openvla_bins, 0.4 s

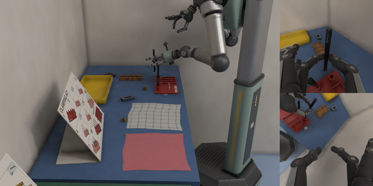R 253 -442 2161, -58 70 41, -63 -71 33, 24, tips 0 -22 145, 23 103 129, 0 20 147, -23 100 131. L 100 -218 2093, -79 17 59, 54 -27 80, 5, tips 0 13 143, 23 -77 145, 0 -10 145, -23 -78 145. Base. Camera 1699, -2 -90 -43

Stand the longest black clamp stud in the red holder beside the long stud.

128 128 128 128 128 128 50 128 128 128 128 128 128 128 128 128 128 128 128 143 139 138 154 120 130 0 128 128 128 128 128 128 128 128 128 128 128 128 128 128 128
